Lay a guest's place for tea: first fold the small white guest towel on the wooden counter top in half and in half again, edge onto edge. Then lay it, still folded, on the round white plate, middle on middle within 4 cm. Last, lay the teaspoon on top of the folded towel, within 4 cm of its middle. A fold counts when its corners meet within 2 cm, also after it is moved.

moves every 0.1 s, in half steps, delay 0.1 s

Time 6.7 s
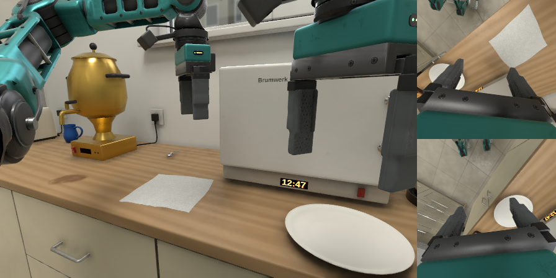C513 R527521304500600500467500594094e530476231 L487516369500600500467500594094e414468374

hold
L500504504500490500500
L499512512502476500500
L500522520502468502500
L499530524502466502494
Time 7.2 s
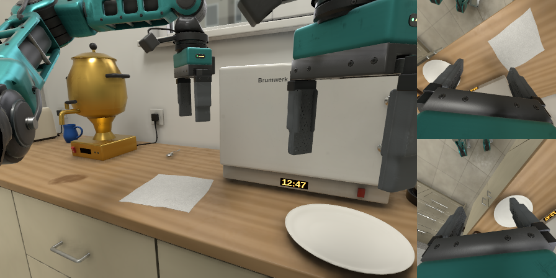C513 R527521304500600500467500594094e530476231 L487518371499600501453499588094e414468374

L500536530502466500500
L498540534502466500487
L498542536500466502500
L500542536502466502493
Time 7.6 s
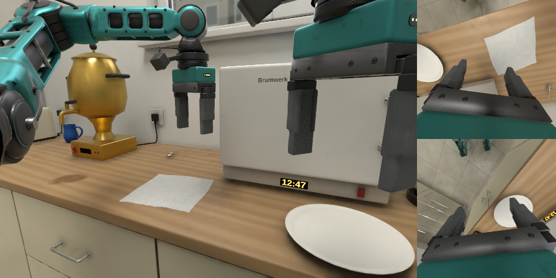C513 R527521304500600500467500594094e530476231 L487527379498600501432498573081e414470376

L499542538502466500500
L498542536502466500493
L498540534502466502500
L498536530502468502493
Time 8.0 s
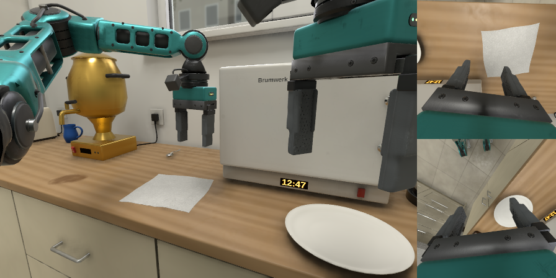C513 R527521304500600500467500594094e530476231 L486536386496600501415496553067e416472378

L499528524502468500500
L500520518502466500500
L501512510502474500500
L500506504
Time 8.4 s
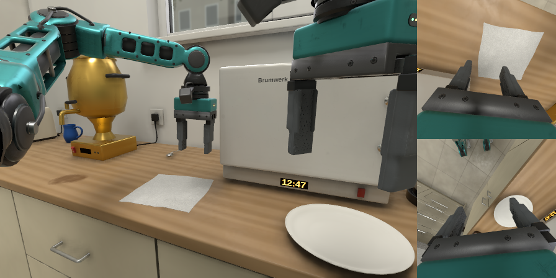C513 R527521304500600500467500594094e530476231 L486541391495600502405495532060e417472378

hold
hold
L502502500500500500489
L504522500
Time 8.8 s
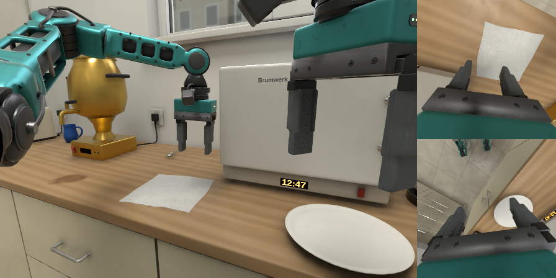C513 R527521304500600500467500594094e530476231 L486541391495600502405495531060e417472378

L508546503500500500479
L511572505
L515586508500500500486
L513588508e539520513
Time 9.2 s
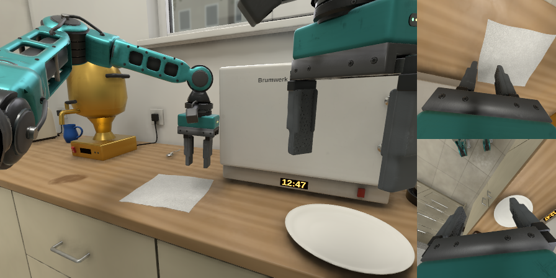C513 R527521304500600500467500594094e530476231 L488556392495600502405495531030e422477381

L511582505500500500492
L506562503
L502542500
L500526500
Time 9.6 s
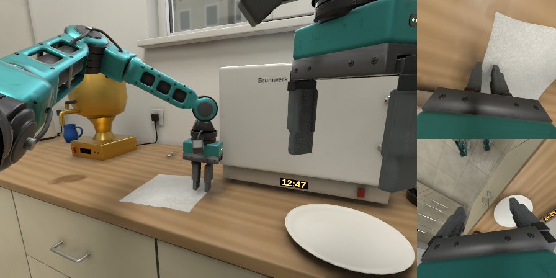C513 R527521304500600500467500594094e530476231 L490570393494600502405494531022e429480383

L500518500
L500510500
hold
hold
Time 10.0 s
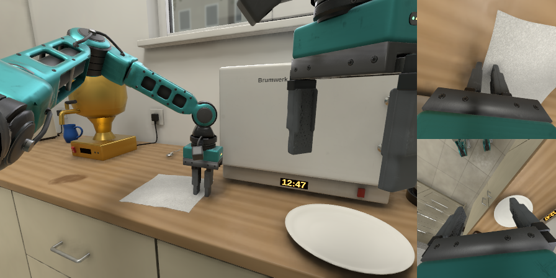C513 R527521304500600500467500594094e530476231 L490572393495600502405495531021e429481383

L498504500500500500493
L494502501500500500490
L492502503
L490502503500500502493
L490502503
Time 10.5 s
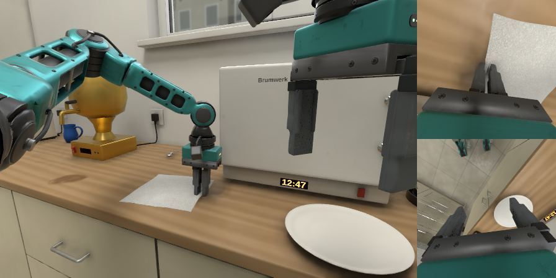C513 R527521304500600500467500594094e530477231 L489572393495600502405495531007e427481384

L492502503
L494502503
hold
hold
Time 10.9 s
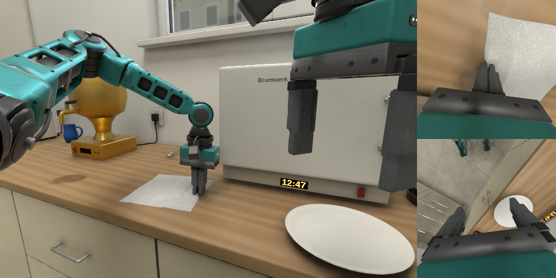C513 R527521304500600500467500594094e530477231 L487572393495600501405495531006e426482384

L498502500500500500495
hold
hold
hold
hold
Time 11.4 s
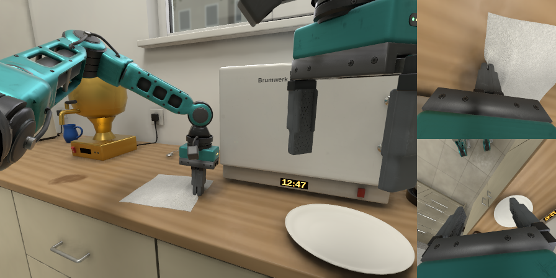C513 R527521304500600500467500594094e530477231 L487572393495600502405495531002e426482384

hold
L498500502500500498500
L491484505495500489500
L485468506493500479500e426512497
L479466505491500475500e419508490
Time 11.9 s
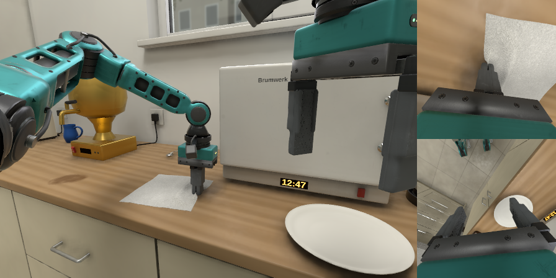C513 R527521304500600500467500594094e530477231 L486569394501600499405501531002e417483383

L475472507491500475500e426496481
L469476510491502475500
L458478515491500473500
L447482518490500470500
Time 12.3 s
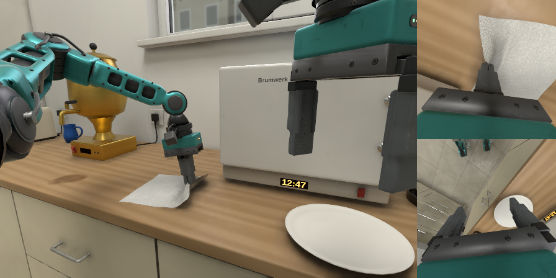C513 R527521304500600500467500594094e530477231 L480563396521597493408522531002e401481378

L443490519488500468500
L443498521490498470500
L441502521493500477500
L441504521494500485500
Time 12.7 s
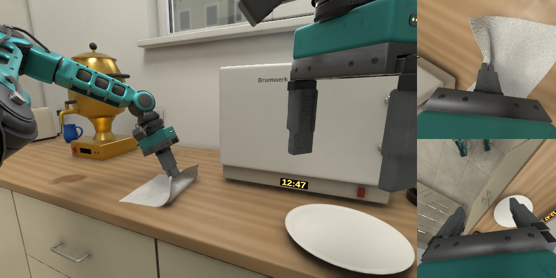C513 R527521304500600500467500594094e530477231 L467561400543589486415545528002e387482370

L441512519497500494500
L441518519
L443522519
L449522518
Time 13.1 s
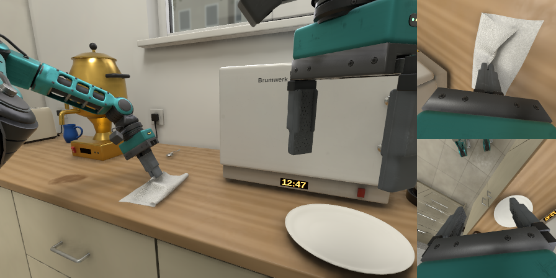C513 R527521304500600500467500594094e530477231 L455564404547587485418550527002e381484366

L460522513
L471518508500500500510
L483508506
L492498503500500500514
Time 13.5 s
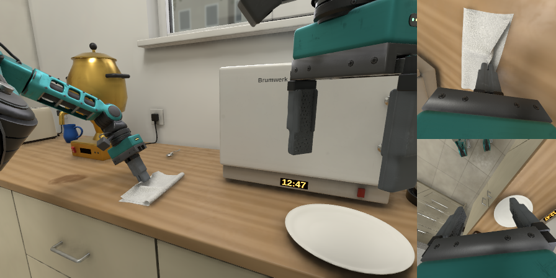C513 R527521304500600500467500594094e530477231 L447568407548587484418550527010e380485365

L496494501
L498496502
hold
hold
